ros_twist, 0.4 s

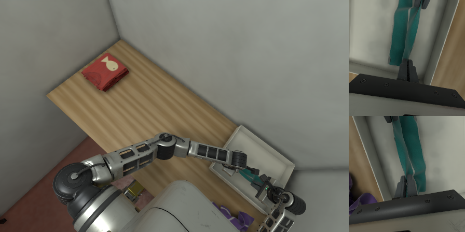R 470 -322 846, 13 21 -97, 99 -1 13, 5. L 471 -181 848, 14 -23 -96, -99 0 -15, 3. Base. Camera 218 61 1653, 31 17 -94, 64 -77 8

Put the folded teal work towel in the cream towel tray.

right_twist: {linear: {x: -0.024, y: 0.000, z: -0.055}, angular: {x: 0.01, y: 0.12, z: 0.00}}
right_gripper: {position: 0.006}
left_twist: {linear: {x: -0.024, y: 0.001, z: -0.057}, angular: {x: 0.02, y: 0.13, z: 0.00}}
left_gripper: {position: 0.004}
cmd_vel: {linear: {x: 0.000, y: 0.000}, angular: {z: 0.000}}
